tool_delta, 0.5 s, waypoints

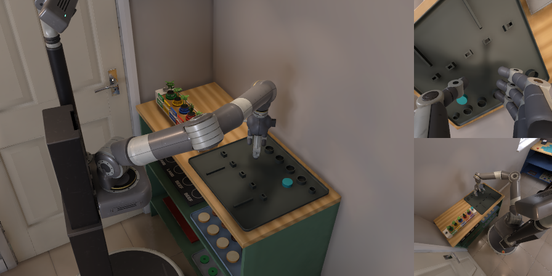R 206 1183 1415, -1 100 2, 12 -1 99, 60, tips 0 -43 176, 30 40 178, 0 40 178, -30 40 178. Base. Camera 1309, 0 62 78, 100 0 0

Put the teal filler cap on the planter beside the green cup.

R440466512500500458501t500500500i500501500m500500500r500501500 B500500500
